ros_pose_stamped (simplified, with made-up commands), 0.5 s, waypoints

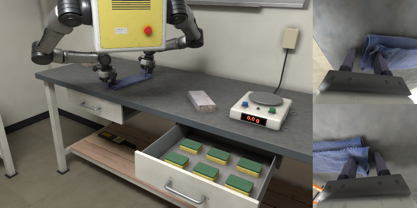R 488 -209 182, -9 15 -99, 50 -85 -17, 47. L 333 59 182, 8 -15 -99, 49 -85 17, 48. Base. Camera -1157 212 700, 88 -26 -40, -28 -96 1
right_pose: {position: {x: 0.4882, y: -0.2086, z: 0.1816}, orientation: {x: -0.962, y: -0.259, z: 0.022, w: 0.082}}
right_gripper: {position: 0.0471}
left_pose: {position: {x: 0.3333, y: 0.0592, z: 0.1816}, orientation: {x: 0.962, y: 0.258, z: 0.022, w: 0.081}}
left_gripper: {position: 0.0479}
base: {forward: 0.0000, left: 0.0000, turn_left: 0.000}

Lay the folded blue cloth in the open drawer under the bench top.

right_pose: {position: {x: 0.4824, y: -0.1998, z: 0.1789}, orientation: {x: -0.962, y: -0.260, z: 0.023, w: 0.084}}
right_gripper: {position: 0.0000}
left_pose: {position: {x: 0.3383, y: 0.0505, z: 0.1791}, orientation: {x: 0.962, y: 0.258, z: 0.024, w: 0.084}}
left_gripper: {position: 0.0016}
